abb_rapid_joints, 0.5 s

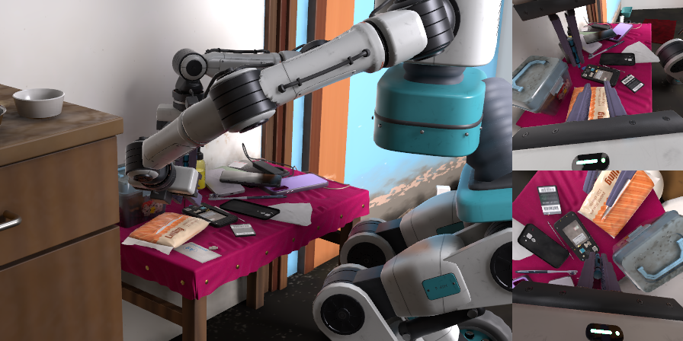R joints 54 -1 -50 54 38 -93 111, 559 -37 76, 3 2 -100, 95 31 4, 13. L joints 67 37 -103 66 -27 47 -104, 509 77 80, -1 -82 -57, -100 1 0, 30. Torso joints 88. Base. Camera -95 1618 706, 27 -91 -32, -96 -29 2
T_ROB_R: MoveAbsJ [54.5,-0.7,-49.7,53.9,38.2,-92.8,110.5], vmax, fine, tool0;
T_ROB_R: g_MoveTo 12.7;
T_ROB_L: MoveAbsJ [67.3,36.7,-103.4,65.7,-26.8,47.4,-103.8], vmax, fine, tool0;
T_ROB_L: g_MoveTo 29.8;
Set_torso [88.2];
Set_base [0.0,0.0,0.0];

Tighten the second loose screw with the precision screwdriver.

T_ROB_R: MoveAbsJ [55.6,0.5,-52.1,55.4,40.9,-93.3,92.1], vmax, fine, tool0;
T_ROB_R: g_MoveTo 0.0;
